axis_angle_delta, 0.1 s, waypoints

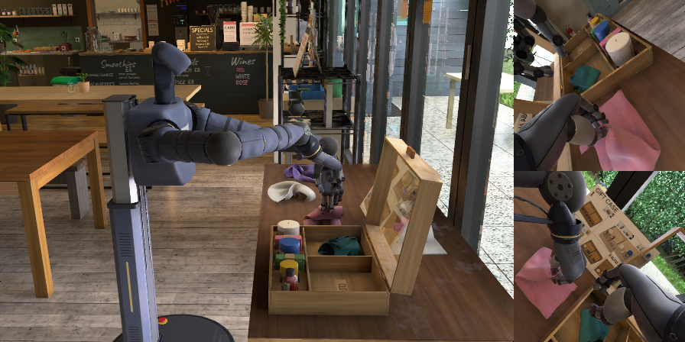R 602 -168 194, 1 0 -100, 94 34 1, 26, tips 15 26 124, 24 67 126, 6 68 125, -10 40 66, -21 39 60. L 607 -63 79, -1 14 -99, -9 99 14, 0, tips 13 -37 125, 25 -52 125, 4 -52 126, -10 -43 56, -22 -41 51. Base. Camera 470 -1740 743, -6 95 -30, 100 6 -2

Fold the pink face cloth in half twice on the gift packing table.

right position: 0.1 0.1 -0.1; rotation: -0.10 0.14 -0.98 0.6; gripper: 2.7; thumb: 0.0 0.0 0.0; index: -0.1 0.1 0.0; middle: 0.0 0.1 0.0; ring: 0.0 0.0 -0.1; little: -0.1 0.0 0.0
left position: -0.1 1.1 0.6; rotation: -0.92 -0.30 -0.25 1.0; thumb: 0.4 -2.5 -1.0; index: -0.3 1.1 -0.4; middle: 0.1 1.0 -0.6; ring: 0.0 0.0 0.0; little: 0.1 0.1 0.2
base: 0.0 0.0 0.0
